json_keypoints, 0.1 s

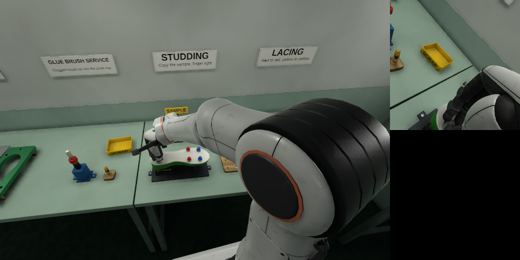R 553 185 147, 0 0 -100, 95 32 0, 3, tips 20 52 176, 34 76 178, 8 77 178, -14 61 79, -31 59 72. Base. Camera 23 138 761, 73 -17 -67, -22 -97 0
{"arm": {"points": [553.7, 184.7, 267.0, 542.3, 181.6, 147.0, 564.0, 188.8, 147.0], "thumb": [20.5, 51.9, 176.1], "index": [33.9, 75.5, 177.8], "middle": [8.5, 76.7, 177.6], "ring": [-14.1, 61.1, 79.2], "little": [-31.1, 59.1, 72.0]}, "base": [0.0, 0.0, 0.000]}

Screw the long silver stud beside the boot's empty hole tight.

{"arm": {"points": [553.5, 186.1, 267.2, 543.1, 183.9, 147.3, 562.7, 188.2, 147.2], "thumb": [22.5, 61.0, 173.5], "index": [32.1, 70.2, 175.6], "middle": [8.9, 72.5, 175.7], "ring": [-14.5, 60.8, 79.2], "little": [-30.3, 58.8, 72.5]}, "base": [-0.1, -0.1, 0.000]}
